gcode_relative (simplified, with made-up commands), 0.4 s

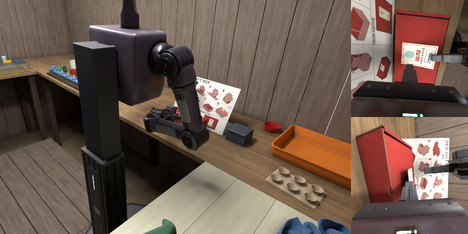R 411 24 113, 93 16 -34, 34 0 94, 0. L 491 53 152, 0 -8 -100, -100 -1 0, 0. Base. Camera -549 -747 698, 70 57 -44, 65 -75 6

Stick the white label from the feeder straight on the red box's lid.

T1 G91 G1 X0.7 Y-0.7 Z-0.3 A0.0 B0.0 C0.0 S0.0
T2 G91 G1 X9.4 Y-24.1 Z-47.3 A3.8 B0.3 C-0.6 S0.3
